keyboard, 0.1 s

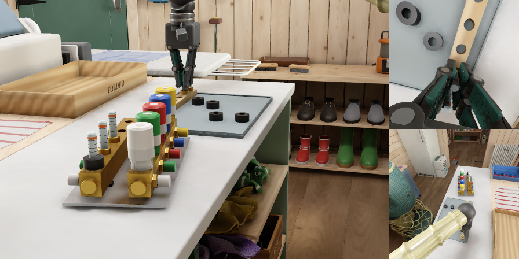R -33 288 1435, 1 100 -1, -95 1 30, 7. Camera 350, -1 28 96, 100 2 0

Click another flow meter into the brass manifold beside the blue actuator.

> a1 r1 s1 x7
